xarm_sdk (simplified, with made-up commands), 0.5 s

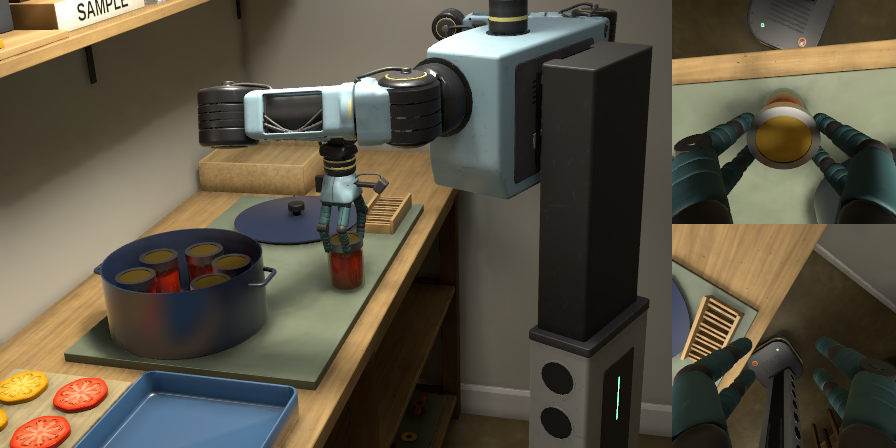R 449 -393 209, 0 0 -100, -55 -84 0, 60, tips 18 -38 131, 19 38 131, -19 39 131, -19 -38 131. L 355 84 115, 0 0 -100, -34 94 0, 54, tips 19 35 131, 19 -35 131, -19 -35 131, -19 34 131. Base. Camera -730 1251 777, 64 -68 -37, -74 -67 -6
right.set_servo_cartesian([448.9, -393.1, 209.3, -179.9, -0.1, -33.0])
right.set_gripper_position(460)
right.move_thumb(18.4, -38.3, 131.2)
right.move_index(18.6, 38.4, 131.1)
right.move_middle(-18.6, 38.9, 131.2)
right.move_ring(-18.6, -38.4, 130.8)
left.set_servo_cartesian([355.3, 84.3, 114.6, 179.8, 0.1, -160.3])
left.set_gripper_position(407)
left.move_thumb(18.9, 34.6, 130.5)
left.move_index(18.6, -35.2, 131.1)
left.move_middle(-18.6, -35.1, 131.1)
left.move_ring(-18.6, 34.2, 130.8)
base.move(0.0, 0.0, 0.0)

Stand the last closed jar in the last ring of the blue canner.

right.set_servo_cartesian([448.8, -393.0, 209.3, -179.9, -0.1, -33.0])
right.set_gripper_position(457)
right.move_thumb(18.3, -38.0, 131.2)
right.move_index(18.6, 38.1, 131.1)
right.move_ring(-18.6, -38.1, 130.8)
left.set_servo_cartesian([368.5, 130.8, 218.9, 179.7, 0.1, -168.5])
left.set_gripper_position(294)
left.move_thumb(18.4, 9.0, 123.3)
left.move_index(18.6, 5.8, 115.4)
left.move_middle(-18.6, 5.6, 115.9)
left.move_ring(-18.6, -4.7, 116.2)
